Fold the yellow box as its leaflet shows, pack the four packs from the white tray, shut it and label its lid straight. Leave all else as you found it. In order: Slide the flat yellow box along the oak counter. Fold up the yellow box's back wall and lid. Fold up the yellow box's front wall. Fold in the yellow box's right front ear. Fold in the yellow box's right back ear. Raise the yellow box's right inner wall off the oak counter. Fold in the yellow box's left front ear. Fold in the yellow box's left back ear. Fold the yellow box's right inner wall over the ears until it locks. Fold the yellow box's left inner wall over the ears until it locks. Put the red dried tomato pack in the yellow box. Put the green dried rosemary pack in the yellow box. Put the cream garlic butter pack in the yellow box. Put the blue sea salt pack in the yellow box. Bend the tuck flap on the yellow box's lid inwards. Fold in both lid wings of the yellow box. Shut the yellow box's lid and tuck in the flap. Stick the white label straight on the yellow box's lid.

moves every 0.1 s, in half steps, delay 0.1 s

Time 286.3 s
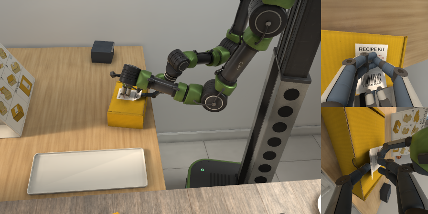C540 R494750573414551503449414502015t500483647i512514647m488514647e601719622 L475753575482594530514472595000t500504644i512497645m488500643e568715525

R518496498
R518496498t500505497
R520496497 L504518500
R520498499t500499500
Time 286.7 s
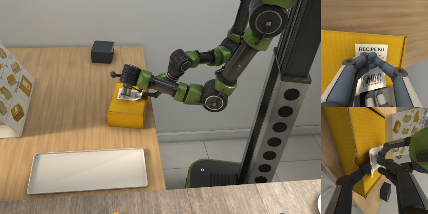C540 R497749572414551503449414502011t500486645i512514647m488514647e602720623 L476753575482594530514472595000t500504644i512497645m488500643e568715525

R524498499
R530496499
R530494499
R522496498
